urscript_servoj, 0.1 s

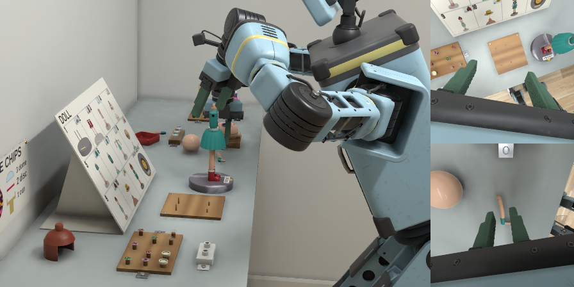R joints 107 57 -85 121 -95 89 -40, 431 -251 55, 1 2 -100, -97 -23 -1, 24. L joints 129 62 -69 128 -80 91 -142, 423 228 274, 35 -22 -91, -51 -86 1, 80. Torso joints 411. Base. Camera 275 1758 657, 8 -95 -29, -99 -10 4
servoj([1.8743, 1.0010, -1.4857, 2.1088, -1.6609, 1.5549, -0.6999]) # right
rq_move(199) # right
servoj([2.2498, 1.0891, -1.2110, 2.2380, -1.3929, 1.5865, -2.4714]) # left
rq_move(69) # left
set_torso([0.411])
set_base([0.000, 0.000, 0.0000])

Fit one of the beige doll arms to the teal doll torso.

servoj([1.8629, 1.0016, -1.4907, 2.1014, -1.6737, 1.5444, -0.7086]) # right
servoj([2.2505, 1.0879, -1.2114, 2.2373, -1.3931, 1.5872, -2.4706]) # left
